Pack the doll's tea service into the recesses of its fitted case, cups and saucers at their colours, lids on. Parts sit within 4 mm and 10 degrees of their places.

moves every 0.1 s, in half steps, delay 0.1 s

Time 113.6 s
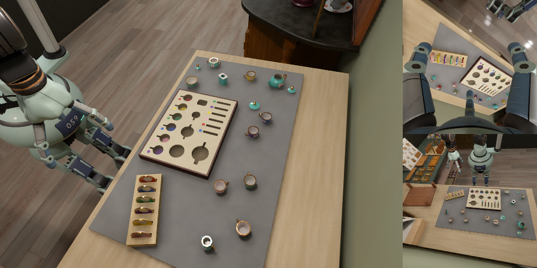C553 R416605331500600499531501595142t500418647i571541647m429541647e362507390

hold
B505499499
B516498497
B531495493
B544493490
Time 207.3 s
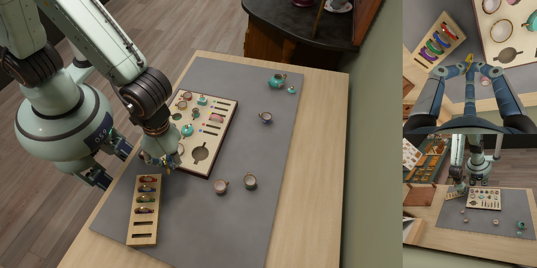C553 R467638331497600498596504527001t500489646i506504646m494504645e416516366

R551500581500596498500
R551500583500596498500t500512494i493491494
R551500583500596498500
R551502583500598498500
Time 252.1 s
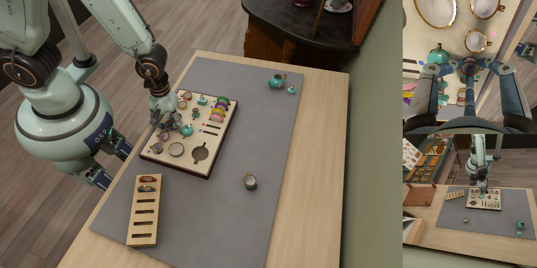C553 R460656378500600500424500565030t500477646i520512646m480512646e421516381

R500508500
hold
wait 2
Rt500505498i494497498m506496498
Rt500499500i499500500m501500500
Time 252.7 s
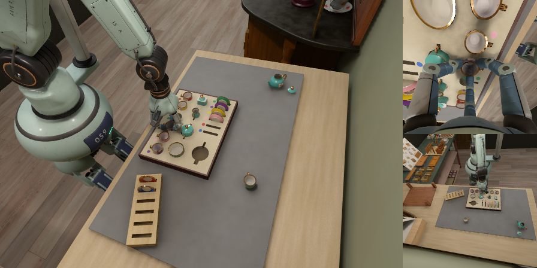C553 R460658378500600500424500565030t500477646i520512646m480512646e422517381

Rt500498500i502501500m498501500
Rt500496500i503502500m497502500
Ri503502500m497502500
Rm498501500
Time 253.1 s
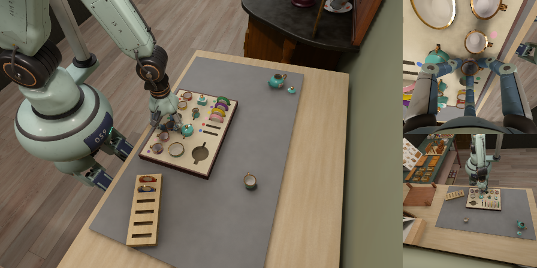C553 R460657378500600500424500565035t500474646i522513647m478513646e422517381

Rt500498500i502501500
Rm499501500
R500494500
R500484500
R499470494500502500500
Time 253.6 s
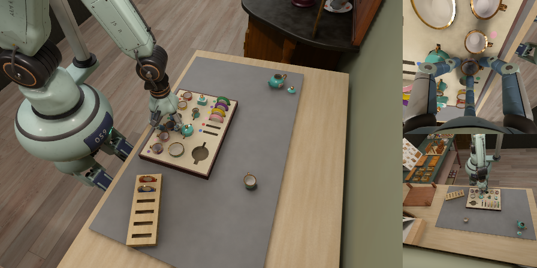C553 R460657378500600500424500565042t500471646i525515647m475514647e422516381

R495456484500506500500
R489454463500516500500t500510500i496497500m504497500
R484458434498530498500
R478468408498540498500t500505500i495497500m504497500
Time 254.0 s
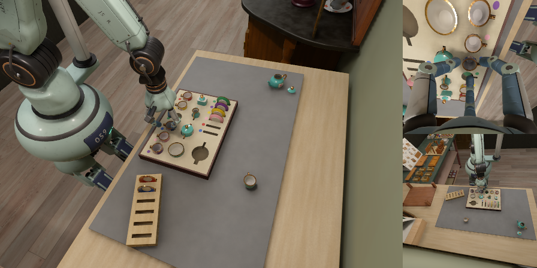C553 R459649374501600500428501570039t500473647i524514647m476514647e414512381

R472484389498548500500t500503500i495497500m505497500
R471496379496552500500i495498500m505498500
R469500377496554500500t500502499i497499499m503499499
R469502379496554500500t500506498i493496497m507496497
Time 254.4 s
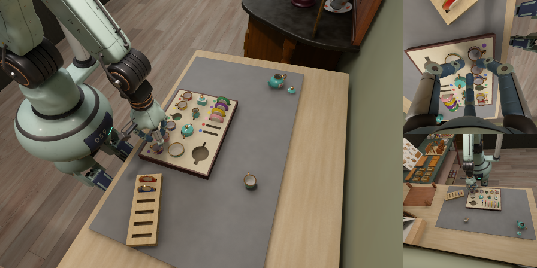C553 R454644354502600499452502587027t500480647i519511647m481511647e408510374

R472504387496550502500t500500501i499499500m501499500
R476508404496542502500t500498501
R484514432496530502500t500497501
R490518459496518502500
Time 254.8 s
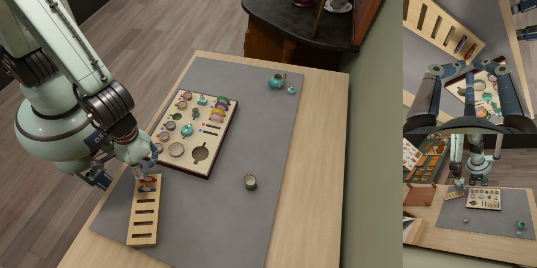C553 R447645327501600497491503600019t500482647i515509646m485509646e408513364

R495516484
R500510496498502500500
hold
hold
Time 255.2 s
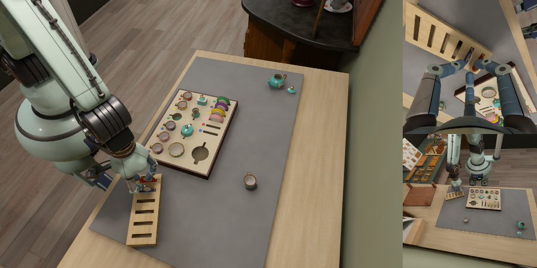C553 R446648321500600495499505600021t500481647i516509646m484509646e410515361

hold
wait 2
R500508500500498500500
R500516498
R500522498502498500500
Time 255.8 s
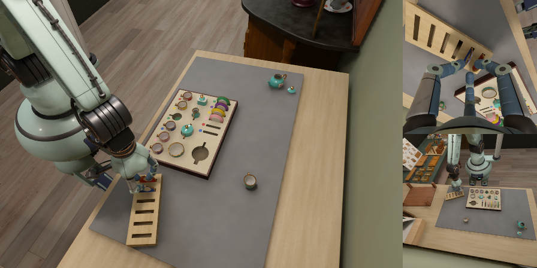C553 R446648321500600495499505600021t500481647i516509646m484509646e411515360

R500524500
R500524500
R500520500t500505500i496498500m504498500
R500514500
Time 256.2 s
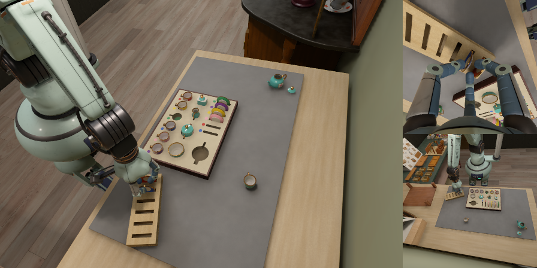C553 R446654321500600496498504600021t500481647i516509646m484509646e413518358

R500508500t500505500i496498500m504498500
Rt500505500i496497500m504498500
Rt500505500i496497500m504498500
Rt500505500i495497500m504497500
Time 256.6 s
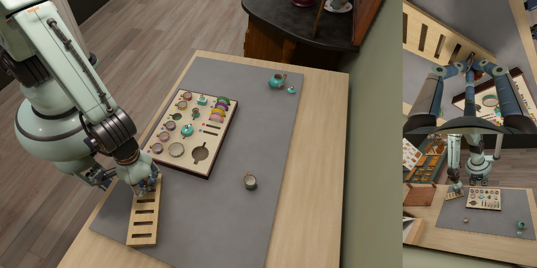C553 R446656321500600496498504600012t500487647i512507647m488507647e415519357

Rt500501499i498499499m501499499
Rt500505497i494496496m506496496
Rt500509495i490493493m510493493
Rt500512494i488492492m512492492
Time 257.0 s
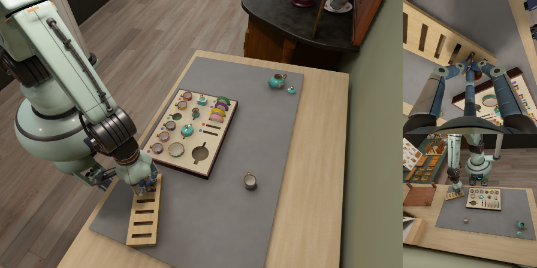C553 R446656321500600496498504600006t500489647i509506647m491506646e415519357

R500492500t500512494i490492493m509493494
R500484500i491492494
R500474500i492492494
R500466502m508492495
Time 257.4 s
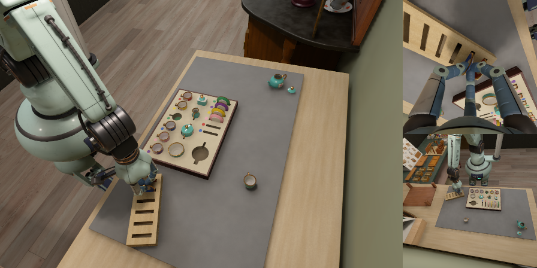C553 R446654321500600496498504600002t500490646i506505645m493505645e414518357

R500458502500502500500
R504456504500508500500
R513456511500526500500t500511494i490493493m510493493
R522462520500544500500
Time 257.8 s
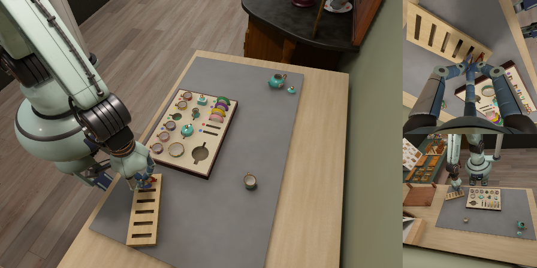C553 R446646321500600495500505600002t500490646i506505645m494505645e409514362

R531474531500566500500
R539484538502584500500
R543494540502592500500
R544500542502594500500
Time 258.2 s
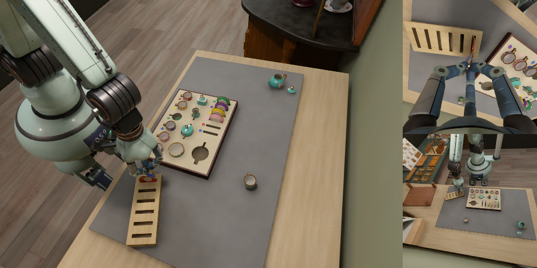C553 R451640327499600496538505592001t500490646i506505645m494505645e408512367

R546500544500598498500
R544500542500596498500
R542500542500596498500
R542502542500598498500
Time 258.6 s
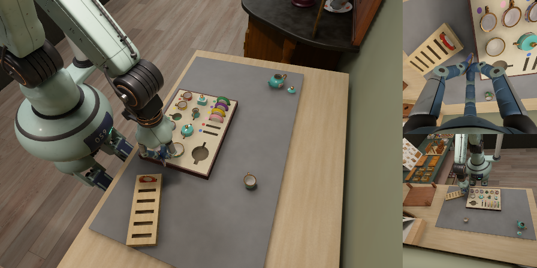C553 R462639337498600498593503538001t500490646i506505645m494505645e413514369

R544500542500598498500
R544500544500596498500
R544500544500598498500
R544500544500598498500
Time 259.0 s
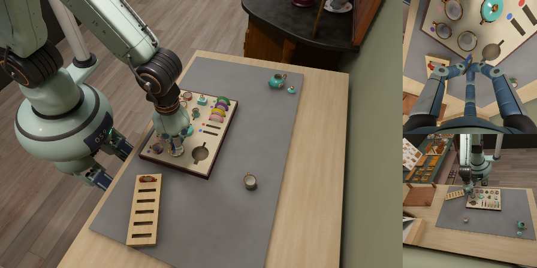C553 R472639346498600500594502467001t500490646i506505645m494505645e417515372

R544500542498596498500
R544500542498596498500
R544500542498596498500
R542504542498596500500
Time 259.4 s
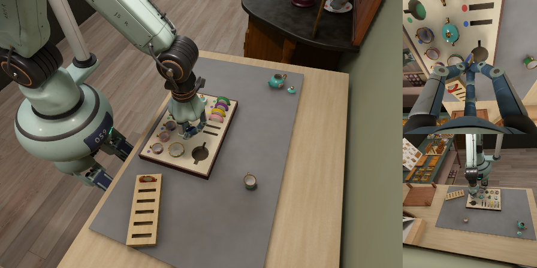C553 R481639356500600500549500413001t500490646i506505645m494505645e421517375

R540512542498592500500
R539522538498584498500
R530530529498564498500
R518536518500542498500
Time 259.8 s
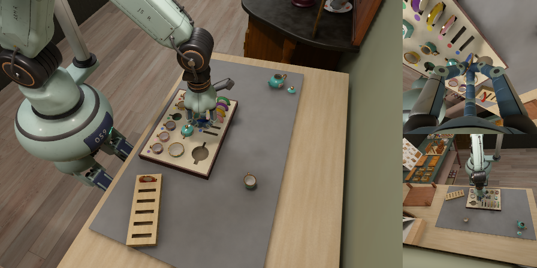C553 R490642365499600499483499401001t500490646i506505645m494505645e427521378

R509532509500522500500
R504524502500508500500
R500512500
hold
